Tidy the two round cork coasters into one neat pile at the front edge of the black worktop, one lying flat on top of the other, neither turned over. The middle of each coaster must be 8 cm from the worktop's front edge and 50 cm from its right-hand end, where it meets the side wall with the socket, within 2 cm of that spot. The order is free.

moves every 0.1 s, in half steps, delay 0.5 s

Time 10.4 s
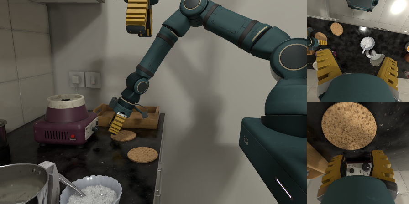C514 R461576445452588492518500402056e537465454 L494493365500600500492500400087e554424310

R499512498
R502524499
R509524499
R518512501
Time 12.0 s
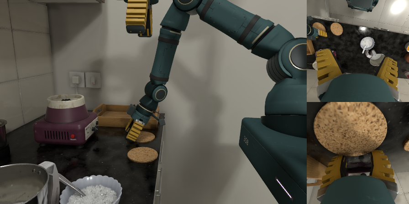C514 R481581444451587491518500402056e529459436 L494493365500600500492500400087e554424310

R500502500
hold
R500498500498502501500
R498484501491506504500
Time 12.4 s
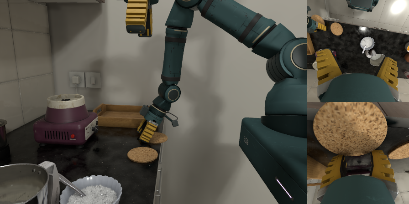C514 R492581442451587491518500402056e530457434 L494493365500600500492500400087e554424310

R497470500481510509500
R501460502474516512500
R510462503469518512500
R522468504466520515500e543488548
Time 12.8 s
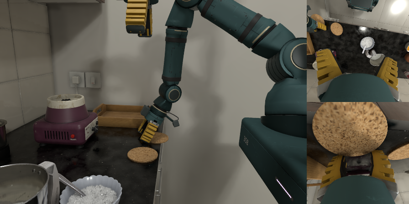C514 R492581442451587491518500402056e530457434 L494493365500600500492500400087e554424310

R537478503466518515500e536498546
R546484506466518515500e533504545
R549486506466520515500
R549486506466520515500
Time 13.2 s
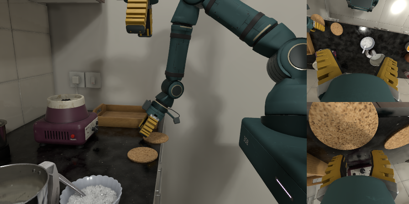C514 R492575442444582484509487401056e535454440 L494493365500600500492500400087e554424310

R551488505466520515500
R549494506466518515500
R545500504466518515500
R537506503468518514500
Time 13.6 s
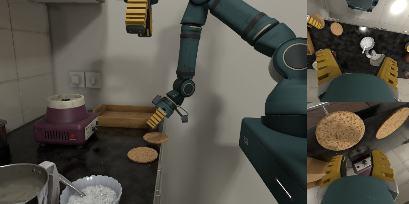C514 R500571443434571475498465406056e543452450 L494493365500600500492500400087e554424310

R530510500468518514500
R524514500466520515500
R523518501466520515500
R522522499466520515500
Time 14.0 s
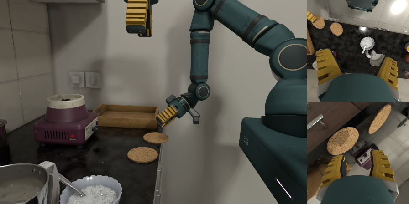C514 R510569444423557470491443418056e549456459 L494493365500600500492500400087e554424310

R522522499468518514500
R519524499468520514500
R514524499469520515500
R507526500469520515500
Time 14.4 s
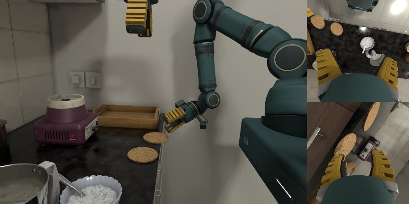C514 R516571445414541470487425435056e552465468 L494493365500600500492500400087e554424310

R503526500466520515500
R494528502466520515500
R488528501466520515500
R481526501471518514500e500568507
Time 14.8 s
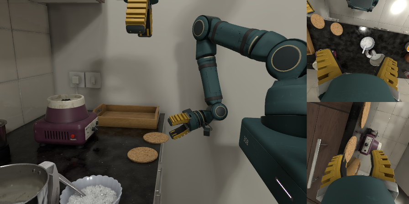C514 R520575444407526474487411456056e553479476 L494493365500600500492500400087e554424310

R477520502472516513500
R477512502479512508500
R483506500486510505500
R490500500492506503500
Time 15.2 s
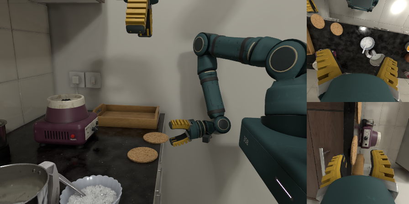C514 R520581445402511484493402480056e556495482 L494493365500600500492500400087e554424310

R497500500
hold
hold
R500500500500500500460
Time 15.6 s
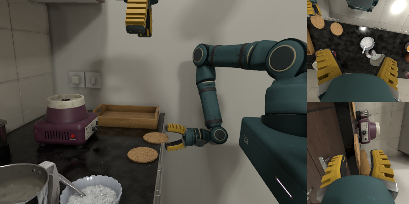C514 R515584445400501493499400498056e557507483 L494493365500600500492500400087e554423310

R500500500500500500460
R500500500500500500460
hold
hold
R500500500500500500460
R500500500500500500476
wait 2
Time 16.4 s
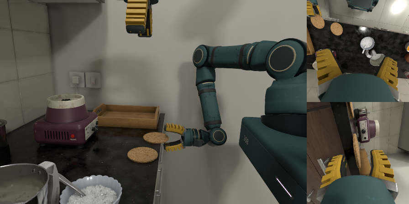C514 R515584445400500495500400500056e557508483 L494493365500600500492500400087e554423310

hold
hold
hold
R500490500
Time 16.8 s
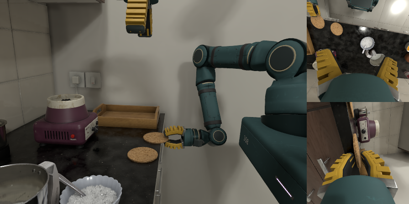C514 R515584445400500495500400500017e557508483 L494493365500600500492500400087e554423310

R500476500
R499468498
R500470500
R500480500
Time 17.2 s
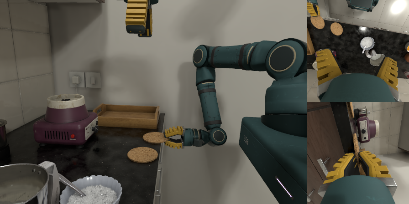C514 R515584445400500495500400500003e557508483 L494493365500600500492500400087e554423310

hold
hold
hold
R498500470
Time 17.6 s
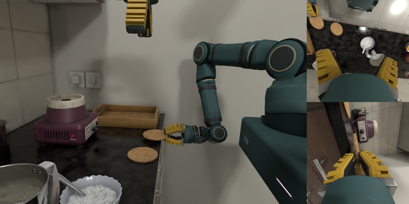C514 R515580445400500495500400500003e557504483 L494493365500600500492500400087e554423310

R496500436
R492500407
R492498397
R493498401e477560485
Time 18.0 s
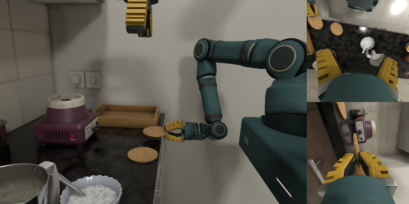C514 R515578445400500495500400500003e557502483 L494493365500600500492500400087e554423310

R494500413e485562486
R495508439500498500500e491552487
R497516462
R498524484
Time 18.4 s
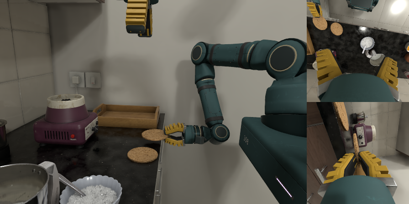C514 R514578434400500495500400500003e554507482 L494493365500600500492500400087e554423310

R501526494
R500518500
hold
hold
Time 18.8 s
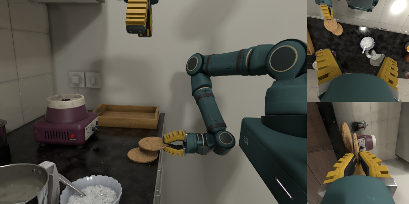C514 R512578417400500495500400500003e549519478 L494493365500600500492500400087e554424310

hold
R501500502500500500540
R501500502500500500540
R500500500502500499540
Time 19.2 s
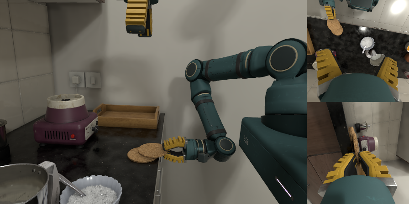C514 R512583415400500494500400500003e549524477 L494493365500600500492500400087e554424310

R500500500502500499540
R500500500499500498540
R500498500500500497540
R496494501503494490500
R494488502505486484500
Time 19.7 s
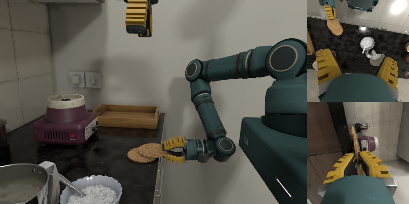C514 R512583415400500494500400500006e549524477 L494493365500600500492500400087e554424310

R491482504507482475500
R491478504509478471500
R490476503509476469500
R491478504509476469500
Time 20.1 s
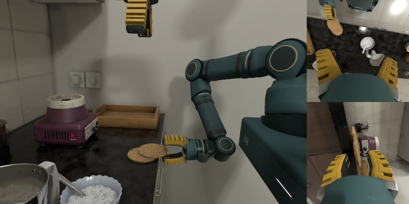C514 R512583415400502494498400500044e549523477 L494493365500600500492500400087e554424310

R491478504508478470500
R489478505508478470500
R491478504509476469500
R491478504509476469500
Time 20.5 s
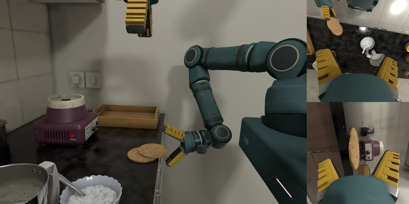C514 R511579415403517483483402494087e547507477 L494493365500600500492500400087e554424310

R490480503508480474500
R484486499507486480500
R475494489503492488500
R463500480
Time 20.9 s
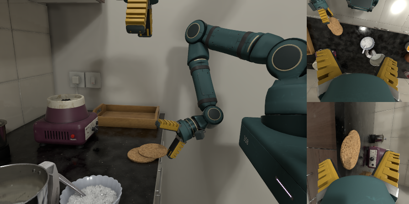C514 R509575416413538470465408484088e546483473 L494493365500600500492500400087e554424310

R458502476
R459502478
R466500480
R470500482
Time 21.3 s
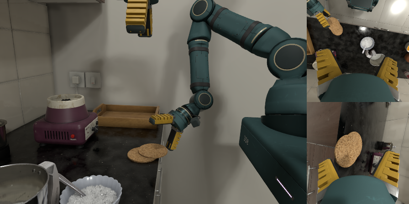C514 R506571417426556461451417473088e549466466 L494493365500600500492500400087e554424310

R472500486
R475500486
R475500486
R476500488
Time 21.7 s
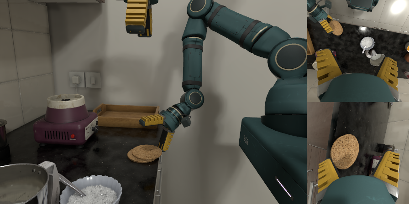C514 R499571412428557460450418472088e544465463 L494493365500600500492500400087e554424310

R486502491
hold
hold
hold
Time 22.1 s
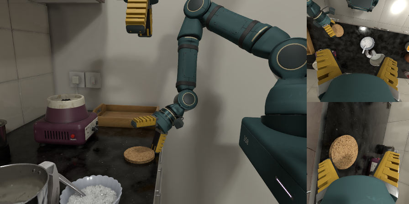C514 R493571409428557460450418472087e541466460 L494493365500600500492500400087e554424310

R515484511506500491500
R531464519510500480500
R530438518514500472500
R520422510516500468500
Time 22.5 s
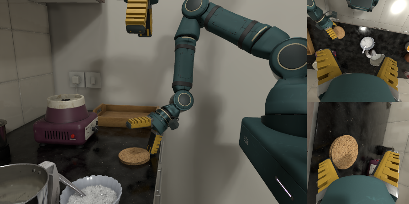C514 R490571407428557460450418472087e539466458 L494493365500600500492500400087e554424310

R511416505519498469500
R508422504518498470500
R505438504512500476500
R504456502508500484500
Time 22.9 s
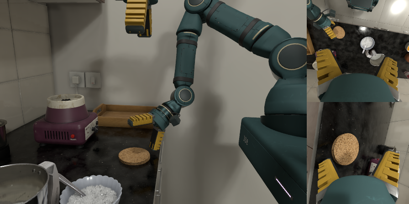C514 R492568409432563462445422470088e543460457 L493493366500600500492500400087e554424310

R503480500504500492500
R500494500502500496500
hold
hold
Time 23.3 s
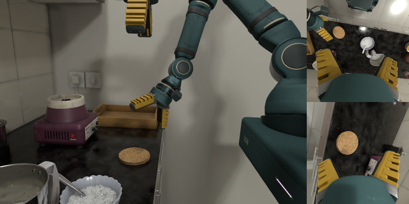C514 R496552411447580471430440461088e556439446 L494493365500600500492500400087e554424310

hold
hold
hold
hold
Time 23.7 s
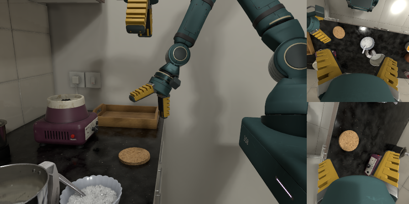C514 R496547411454585474426447459088e561434442 L494493365500600500492500400087e554424310

hold
hold
hold
hold
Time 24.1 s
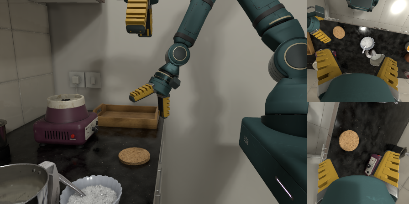C514 R496547411454585474426447459088e561434442 L494493365500600500492500400087e554424310

hold
hold
hold
hold
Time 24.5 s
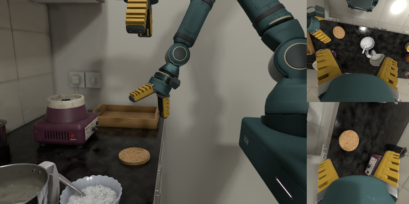C514 R496547411454585474426447459088e561434442 L494493365500600500492500400087e554424310

done
